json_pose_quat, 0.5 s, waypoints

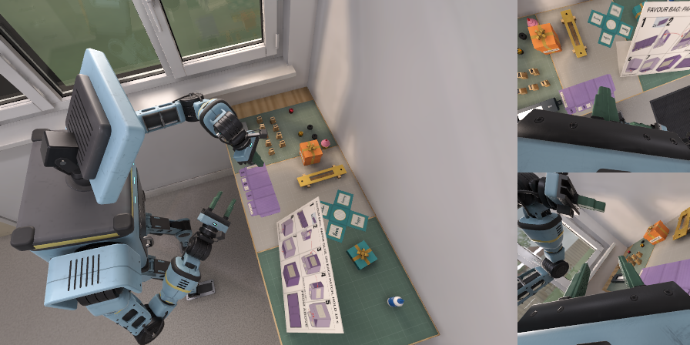R 389 -17 221, 67 72 17, 64 -45 -62, 52. L 544 40 316, 38 -23 -90, -51 -86 1, 0. Base. Camera 458 -452 1142, 8 48 -87, 96 -26 -6
{"right": {"position": [0.389, -0.017, 0.221], "rotation": [0.523, -0.642, -0.046, -0.559], "gripper": 0.052}, "left": {"position": [0.544, 0.040, 0.316], "rotation": [0.063, 0.940, -0.254, 0.217], "gripper": 0.000}, "base": [0.000, 0.000, 0.000]}

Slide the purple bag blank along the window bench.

{"right": {"rotation": [0.522, -0.643, -0.046, -0.558]}, "left": {"position": [0.544, 0.039, 0.316]}, "base": [0.000, 0.080, -0.060]}
